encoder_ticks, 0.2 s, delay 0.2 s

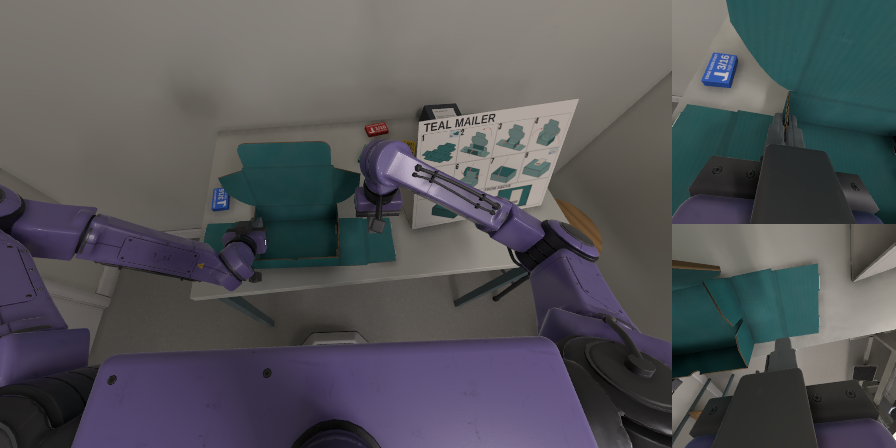R joints 53 36 118 113 -61 -134 117, 413 -104 115, -9 1 -100, 1 -100 -1, 0. L joints 100 46 31 130 -160 -81 151, 468 205 51, 82 0 -57, 0 -100 1, 7. Torso joints 779. Base. Head -2 61. Camera 114 -3 677, 48 -2 -88, -4 -100 0
2647,2455,3388,3333,1353,518,3383,0,3191,2569,2406,3523,223,1122,3772,7,779,0,0,2048,2023,2745

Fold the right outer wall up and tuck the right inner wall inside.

2529,2580,3458,3306,1141,692,3091,0,3179,2565,2405,3514,216,1112,3778,0,778,0,0,2048,2025,2744
